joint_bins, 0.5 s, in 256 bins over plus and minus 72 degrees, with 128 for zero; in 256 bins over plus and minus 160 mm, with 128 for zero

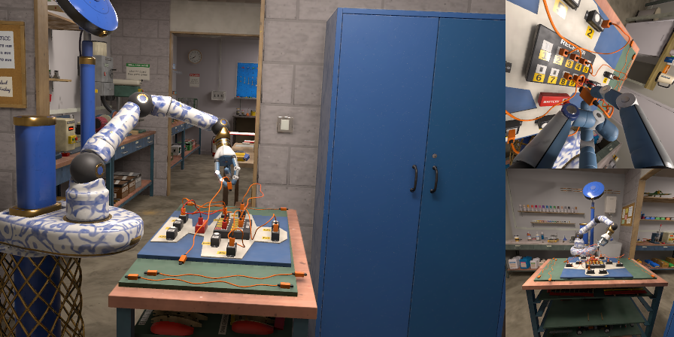R joints -89 47 -51 80 -4 73 124, 439 335 214, 40 -49 -78, 12 -81 57, 21, tips 0 27 100, 14 2 147, -14 1 147. Torso joints 572. Base. Camera 1150 -1338 555, -34 93 -15, 93 35 4

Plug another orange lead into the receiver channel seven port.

132 144 136 129 132 120 131 11 128 128 128 128 128 128 128 128 128 128 128 128 128
